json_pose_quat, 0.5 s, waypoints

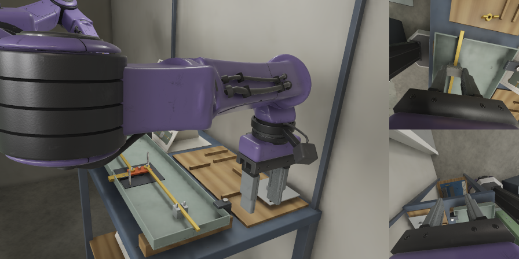R 440 -433 174, 0 0 -100, -100 0 0, 51. L 333 181 80, 0 0 -100, 100 0 0, 35. Base. Camera 93 -778 483, 47 80 -36, 87 -49 5
{"right": {"position": [0.440, -0.433, 0.174], "rotation": [0.000, -0.706, 0.708, 0.000], "gripper": 0.051}, "left": {"position": [0.333, 0.181, 0.080], "rotation": [0.000, -0.709, -0.706, 0.000], "gripper": 0.035}, "base": [0.000, 0.000, 0.000]}

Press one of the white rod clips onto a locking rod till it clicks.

{"right": {"position": [0.439, -0.433, 0.174], "rotation": [0.001, -0.709, 0.705, 0.001]}, "left": {"position": [0.333, 0.181, 0.081], "rotation": [-0.001, -0.710, -0.704, 0.002], "gripper": 0.046}}
